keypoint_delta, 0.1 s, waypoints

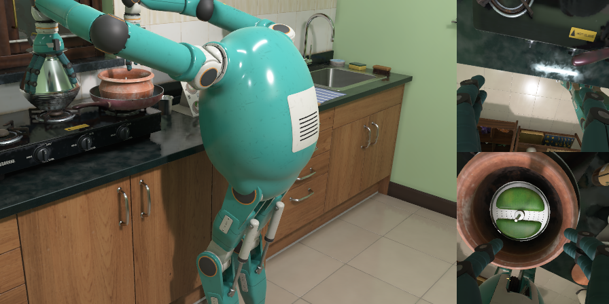R -336 382 1878, 0 100 0, 17 0 99, 85, tips 0 -51 146, 12 51 147, -12 51 147. L -502 363 1463, 0 100 1, 59 0 81, 126, tips 0 75 145, 12 -74 147, -12 -74 147. Base. Camera 661, 1 36 93, 100 -3 0

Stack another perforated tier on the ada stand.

R564501560507499515500499481t500505500i500484488m500486490 L501500500499500500499500500 B500500500
